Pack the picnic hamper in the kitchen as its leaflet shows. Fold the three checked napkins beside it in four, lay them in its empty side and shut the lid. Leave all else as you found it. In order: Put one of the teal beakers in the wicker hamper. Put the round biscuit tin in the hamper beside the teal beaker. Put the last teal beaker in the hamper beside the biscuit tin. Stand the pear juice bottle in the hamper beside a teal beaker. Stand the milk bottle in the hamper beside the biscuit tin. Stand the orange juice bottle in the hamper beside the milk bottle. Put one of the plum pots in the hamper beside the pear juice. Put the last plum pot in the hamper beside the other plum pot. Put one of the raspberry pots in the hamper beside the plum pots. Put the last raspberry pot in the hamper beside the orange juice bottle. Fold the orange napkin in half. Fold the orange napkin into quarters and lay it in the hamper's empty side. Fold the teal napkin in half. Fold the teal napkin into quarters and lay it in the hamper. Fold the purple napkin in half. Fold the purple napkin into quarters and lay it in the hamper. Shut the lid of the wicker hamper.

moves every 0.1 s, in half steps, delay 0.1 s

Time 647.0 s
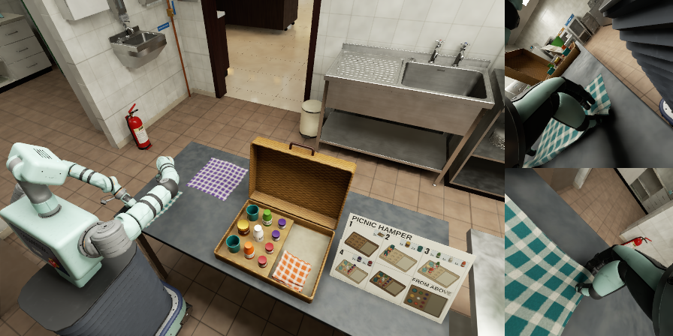C545 R363783506517598489418520553022t512522604i517557605m504556605e401713436 L337783459518598491410520540022t513478604i518443605m503444605e243719486

hold
hold
R494488499t500497500i500503500m500503500 L496490498t500504500i500496500m500497500
R488476501t500491500i500508500m500509500 L491480502t500510500i500491500m500491500
R487464503t500490500i500510500m500510500 L488468504503500500500t500510500i500490500m500490500
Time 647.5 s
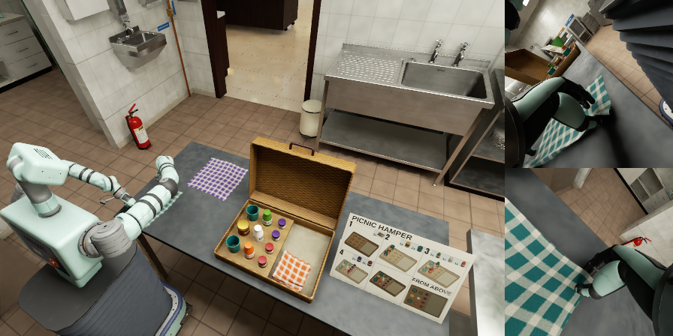C545 R362782506517598489418520553026t513520604i517559605m504559605e401712436 L337782459518598492410520540026t513480604i518441605m503441605e242719486

R491456502 L488462504m500493500
R499452496 L491458502
R505452491503504500500 L497456500500498500500
R512464483501512502500e531466491 L500464503498494501500
